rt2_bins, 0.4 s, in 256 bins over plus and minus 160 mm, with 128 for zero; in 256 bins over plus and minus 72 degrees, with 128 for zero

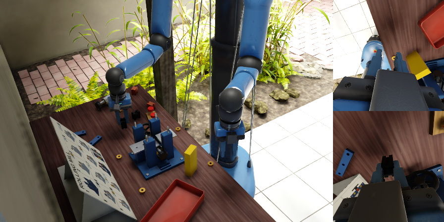R 472 -194 898, 0 0 -100, -77 63 -1, 24. L 457 316 963, 0 0 -100, 64 -77 0, 30. Base. Camera 1221 696 1778, -61 -52 -60, -60 79 -7

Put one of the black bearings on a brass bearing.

0 119 159 182 128 128 156 255 128 128 128 128 128 128 174 128 128 128
